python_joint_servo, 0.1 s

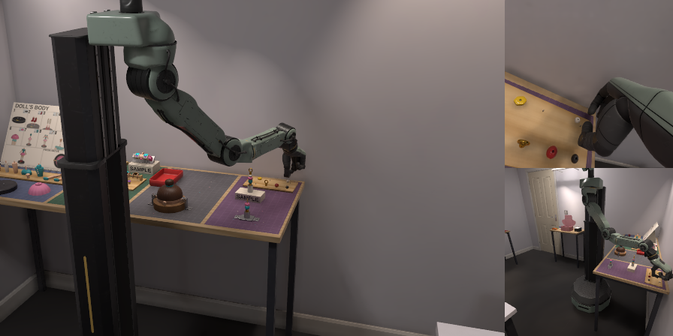R joints -57 40 54 10 -57 -17, 453 657 844, 1 4 -100, 33 94 4, 8, tips 22 34 129, 24 71 129, 8 52 90, -13 48 80. Torso joints 648. Base. Camera 557 -1420 1637, -12 93 -35, 99 14 2
arm.servo_j([-0.989, 0.706, 0.938, 0.181, -0.988, -0.290])
arm.gripper.move(0.008)
arm.move_thumb(0.022, 0.034, 0.129)
arm.move_index(0.024, 0.071, 0.129)
arm.move_middle(0.008, 0.052, 0.090)
arm.move_ring(-0.013, 0.048, 0.080)
torso.move(0.648)
base.move(0.000, 0.000, 0.000)

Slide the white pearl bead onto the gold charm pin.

arm.servo_j([-1.000, 0.759, 0.833, 0.163, -0.968, -0.281])
arm.gripper.move(0.014)
arm.move_index(0.022, 0.083, 0.131)
arm.move_middle(0.008, 0.053, 0.090)
